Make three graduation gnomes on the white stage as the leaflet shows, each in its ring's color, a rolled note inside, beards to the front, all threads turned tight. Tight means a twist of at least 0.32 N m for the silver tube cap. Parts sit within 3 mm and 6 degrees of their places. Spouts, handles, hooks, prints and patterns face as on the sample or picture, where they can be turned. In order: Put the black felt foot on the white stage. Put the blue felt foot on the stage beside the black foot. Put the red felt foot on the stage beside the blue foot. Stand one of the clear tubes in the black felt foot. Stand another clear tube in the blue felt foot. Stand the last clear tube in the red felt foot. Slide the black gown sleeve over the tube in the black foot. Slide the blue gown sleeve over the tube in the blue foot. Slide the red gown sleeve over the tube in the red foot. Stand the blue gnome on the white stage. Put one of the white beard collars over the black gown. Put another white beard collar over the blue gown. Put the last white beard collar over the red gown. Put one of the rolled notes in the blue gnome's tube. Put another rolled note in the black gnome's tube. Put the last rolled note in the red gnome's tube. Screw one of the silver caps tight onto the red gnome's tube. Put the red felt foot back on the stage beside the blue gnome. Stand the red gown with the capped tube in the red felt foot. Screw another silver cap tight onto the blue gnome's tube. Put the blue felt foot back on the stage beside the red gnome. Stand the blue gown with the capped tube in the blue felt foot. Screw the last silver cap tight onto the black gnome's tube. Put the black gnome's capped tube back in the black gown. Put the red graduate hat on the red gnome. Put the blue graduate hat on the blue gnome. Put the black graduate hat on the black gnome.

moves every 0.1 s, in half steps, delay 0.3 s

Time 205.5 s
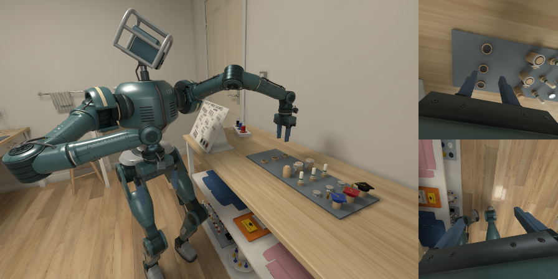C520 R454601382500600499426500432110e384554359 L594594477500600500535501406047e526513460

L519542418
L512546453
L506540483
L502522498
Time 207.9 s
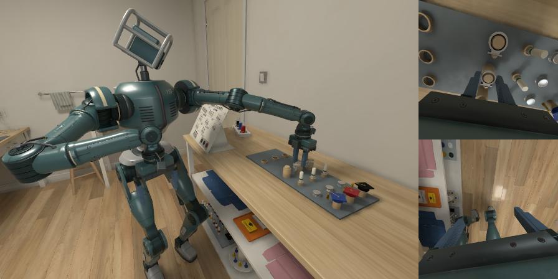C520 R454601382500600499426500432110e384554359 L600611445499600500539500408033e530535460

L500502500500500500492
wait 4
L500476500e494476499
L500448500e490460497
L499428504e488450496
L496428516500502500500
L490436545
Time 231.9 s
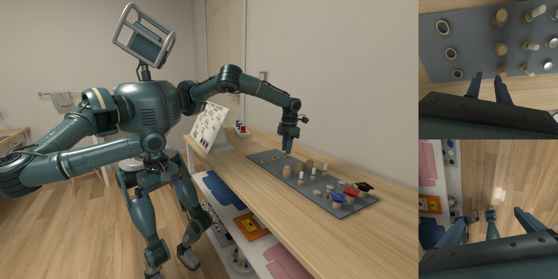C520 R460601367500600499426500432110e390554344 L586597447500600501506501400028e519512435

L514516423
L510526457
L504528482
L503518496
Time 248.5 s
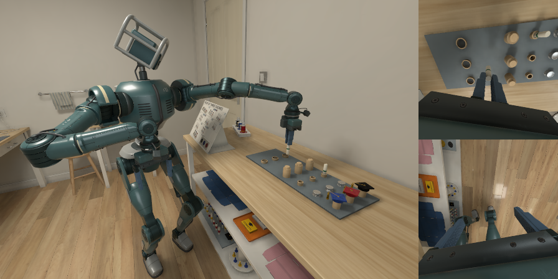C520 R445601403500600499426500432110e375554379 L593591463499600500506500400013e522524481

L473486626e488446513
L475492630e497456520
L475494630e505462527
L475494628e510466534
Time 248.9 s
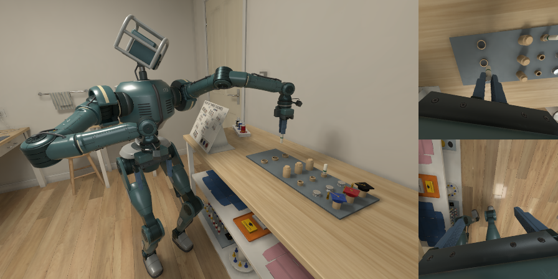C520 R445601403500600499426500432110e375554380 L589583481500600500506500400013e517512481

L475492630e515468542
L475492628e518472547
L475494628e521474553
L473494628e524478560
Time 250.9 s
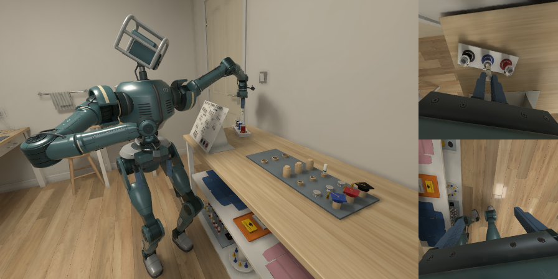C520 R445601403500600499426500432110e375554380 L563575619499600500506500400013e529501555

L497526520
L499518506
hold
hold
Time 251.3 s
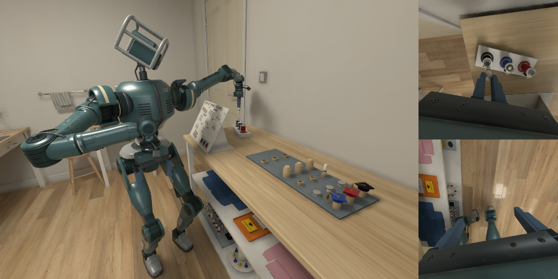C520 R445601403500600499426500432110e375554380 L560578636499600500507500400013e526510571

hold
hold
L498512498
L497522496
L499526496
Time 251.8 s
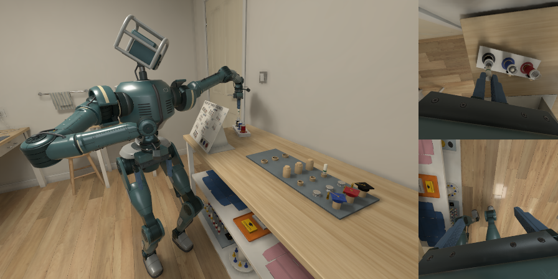C520 R445601403500600499426500432110e375554379 L560580637500600500507500400013e527511571

L500526498
L500538500
L498548502
L498550502
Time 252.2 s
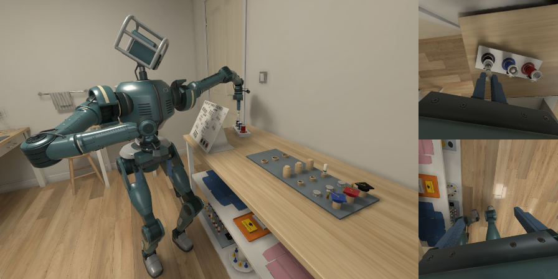C520 R445601403500600499426500432110e375554379 L559583636500600500507500400013e527512571

L500542500
L500530500
L500516500
L500506500
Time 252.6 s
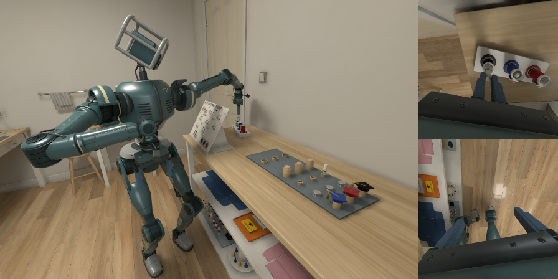C520 R445601403500600499426500432110e375554380 L559593637500600500507500400013e528516572

L500502500
hold
hold
L500500500500500500515
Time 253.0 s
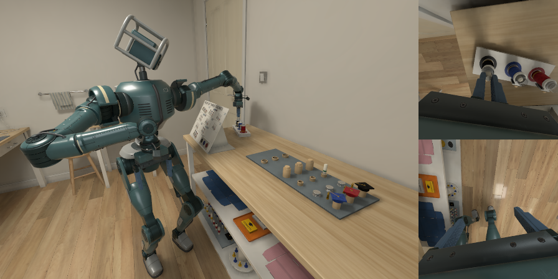C520 R445601403500600499426500432110e375554379 L559597637500600500507500400013e528518573

hold
hold
hold
L500498500
L500492500
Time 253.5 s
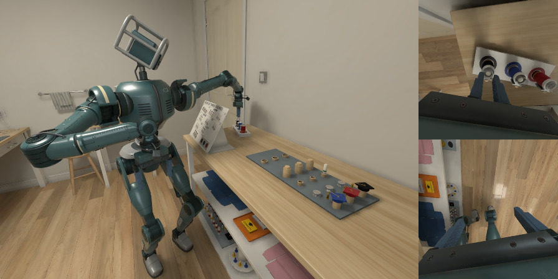C520 R445601403500600499426500432110e375554379 L559597637500600500507500400024e528518573

L500488500
L500484500
L500484500
hold
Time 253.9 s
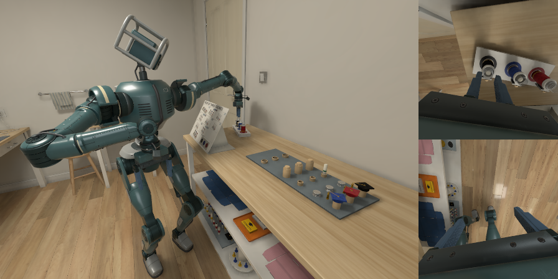C520 R445601403500600499426500432110e375554379 L559596637500600500507500400028e528518573

hold
hold
B503499500
B512496500
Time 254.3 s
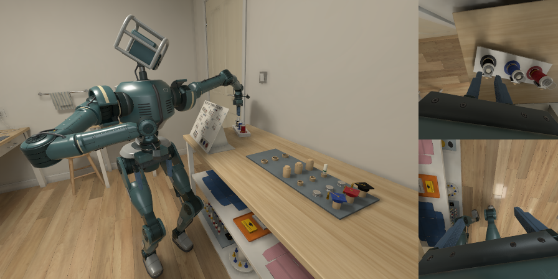C520 R445601403500600499426500432110e375554379 L559594637500600501507501400028e528517572

B524491500
L503498496 B537486499
B547483499
B554480499
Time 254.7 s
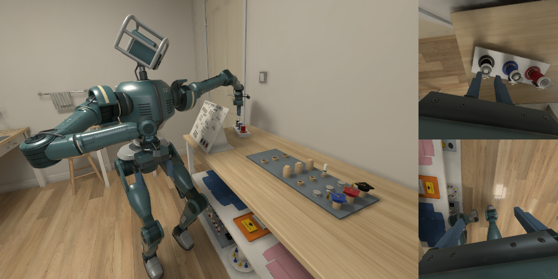C520 R446600400500600499426499432110e376554378 L560594634500600500507500400028e529517570

B558479500
B560478500
B559479499
B554480499
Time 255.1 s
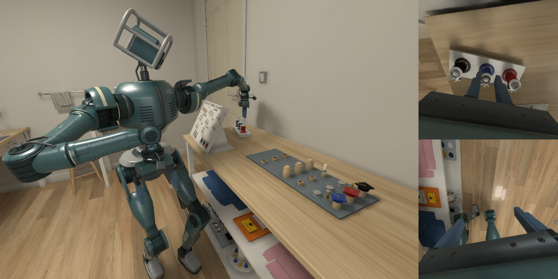C520 R454601379500600499426499433110e383554359 L569594613500600500506500400028e536517552

B546483499
B537486500
B526491500
B513495500
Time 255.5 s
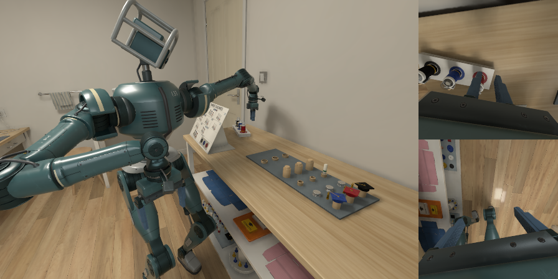C520 R464601355500600499426500433110e393554335 L579594588500600501506501400028e547517527

hold
hold
hold
hold
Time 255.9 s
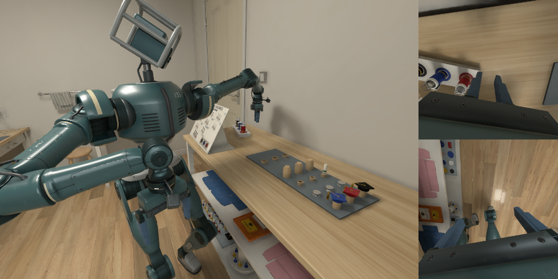C520 R468601346500600500426500433110e398554323 L583594579500600501506501400028e551517515

hold
hold
L503480490
L507462475
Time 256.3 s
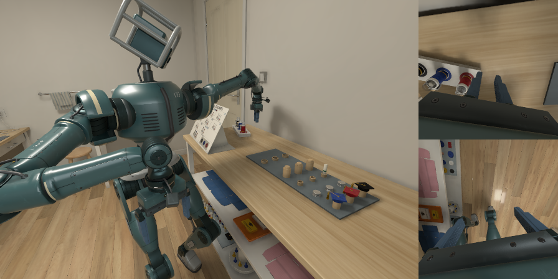C520 R468601346500600499426500433110e397554323 L583594580500600500506500400028e551517515

L518458440
L528472405
L535486384e516448409
L536498376e512458409
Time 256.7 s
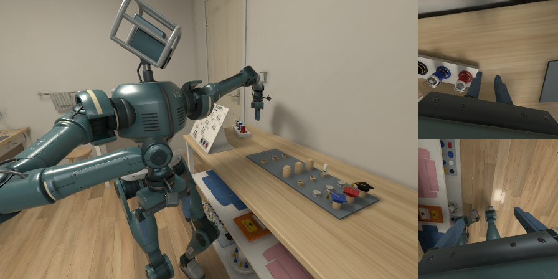C520 R468601346500600499426500433110e397554323 L584589576500600500506500400028e552514513

L536504374e508468408
L536508374e505478410
L536508374e501484413
L536506376e499490415
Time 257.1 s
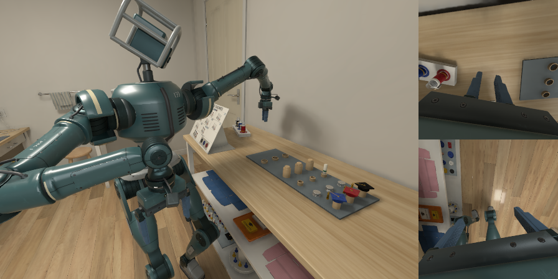C520 R468601346500600499426499433110e398554323 L591586551500600501506501400028e555503494

L536506376e497496415
L536506374e494502419
L536508374e492506422
L536506374e489510426
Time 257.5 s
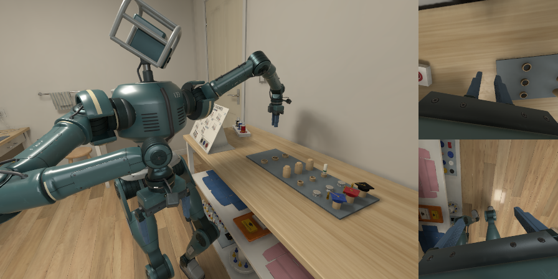C520 R468601346500600499426499433110e398554323 L599588524500600501506501400028e556500475

L538506374e489516430
L538508374e488520436
L538508374e488524440
L538506376e489528444
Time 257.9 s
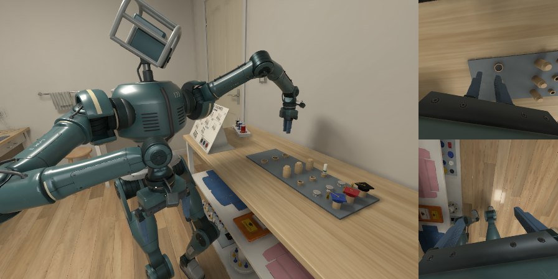C520 R468601346500600499426500433110e398554323 L607590496500600501506501400028e554501458

L538506374e490532450
L538508376e493538457
L536512376e497544463
L536518380e501550474
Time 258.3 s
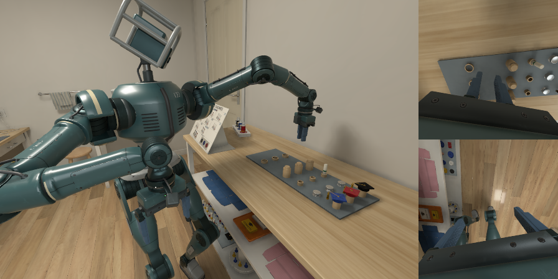C520 R468600346500600499426500433110e398554323 L614591469499600501506501400028e551506444

L532530395
L524542420e508568487
L514546455
L506540483
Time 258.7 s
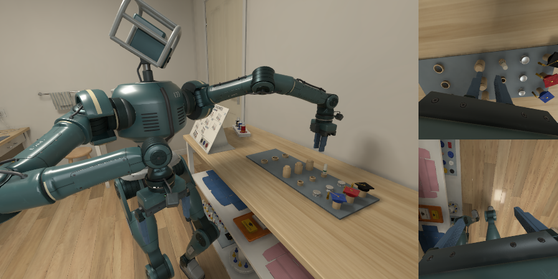C520 R468601346500600499426500433110e397554323 L622595443499600501506501400028e551516436

L504522499
hold
hold
hold
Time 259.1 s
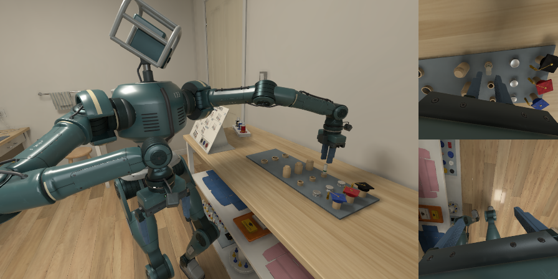C520 R468601346500600499426500433110e397554323 L624604434499600501506501400028e553527435

L500500500
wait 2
L500510500
L500520498
L500524500
L500520500
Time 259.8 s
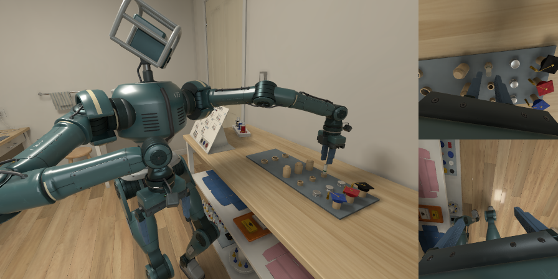C520 R468601346500600499426500433110e397554323 L624604434499600500506500400028e553528435

L500512500
L500504500
hold
L500500500500500500484
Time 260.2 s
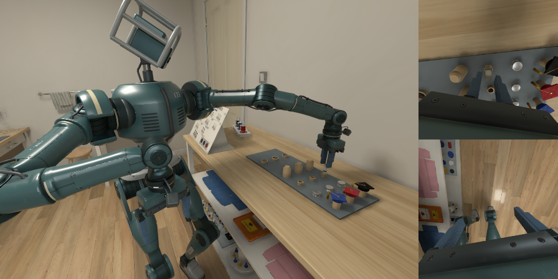C520 R468601346500600499426500433110e398554323 L624608434499600500506500400028e553531435

L500500500
hold
hold
L500500500500500500497
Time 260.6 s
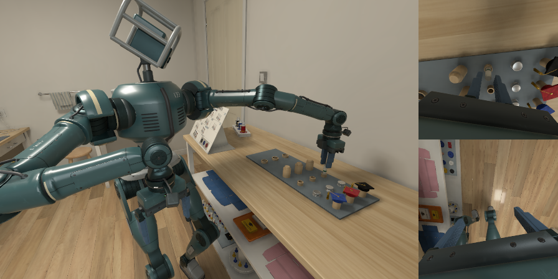C520 R468601346500600499426500433110e398554323 L624609434499600500506500400022e553531435

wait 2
L500476500
L498450504
L491430521
L482426544e482430496
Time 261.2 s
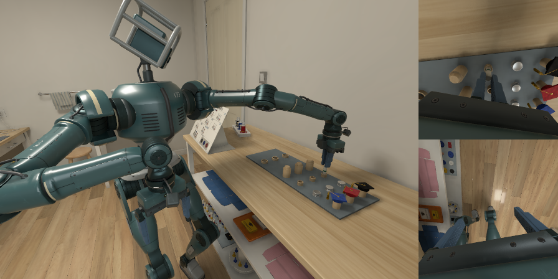C520 R468601346500600499426500433110e398554323 L624609434499600500506500400013e553531435

L470434575e480422501
L460450596e481428508
L456466611e486442514
L455476615e493450523
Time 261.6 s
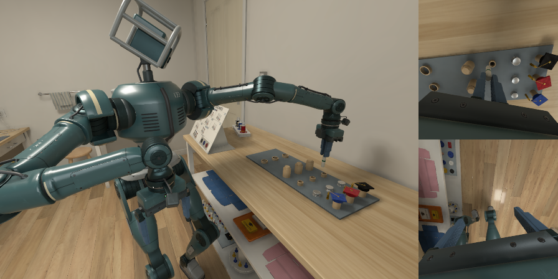C520 R468601346500600499426500433110e397554323 L623596439500600500506500400013e551521434

L455484615e498456530
L455488615e503462537
L455488615e505466543
L455488617e508470549
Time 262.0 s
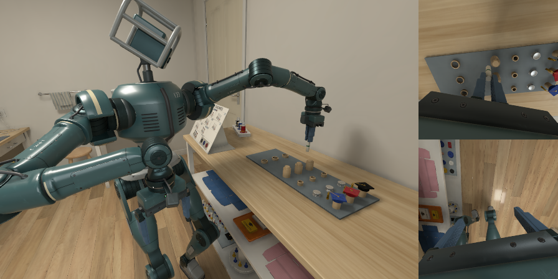C520 R468601346500600499426500433110e398554323 L614587461500600500506500400013e548507437

L455490617e509472556
L455490615e509476558
L453490615e510480562
L455490615e509482568
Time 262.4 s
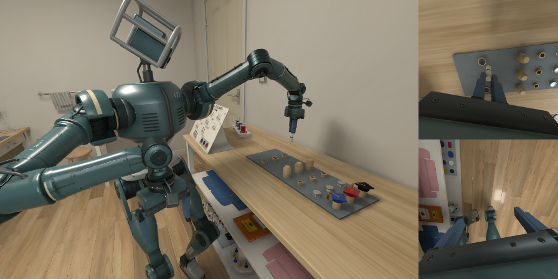C520 R468601346500600499426500433110e398554323 L604584486500600500506500400013e549500446

L455490615e507486571
L455488615e507492573
L455488615e504494575
L455488615e502498579
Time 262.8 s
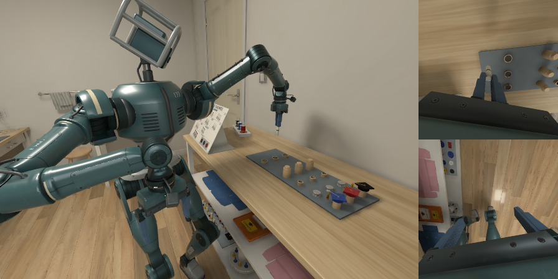C520 R468601346500600499426500433110e397554323 L595582511500600500506500400013e551495460

L455490615e500504581
L455490615e498510582
L455490615e495514584
L455490615e491520586
